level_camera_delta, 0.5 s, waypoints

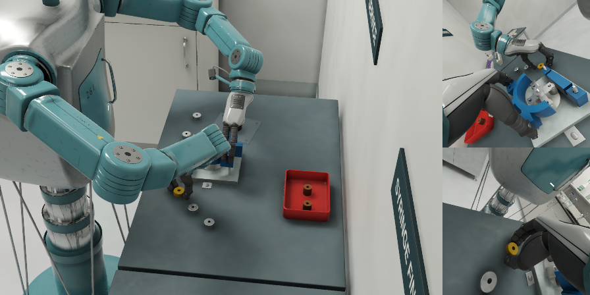R -102 1046 1199, 0 100 0, -68 0 73, 35, tips 15 22 124, 24 72 125, 6 72 125. L 23 989 1307, -8 99 -10, 11 11 99, 96, tips 15 13 123, 22 -111 121, 4 -110 124. Base. Camera 1062, 0 61 80, 100 0 0

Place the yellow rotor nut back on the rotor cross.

R499500500500500500501t500500500i500500500m500500500 L500520500504500495496t499482504i499512504m500507501 B500500500
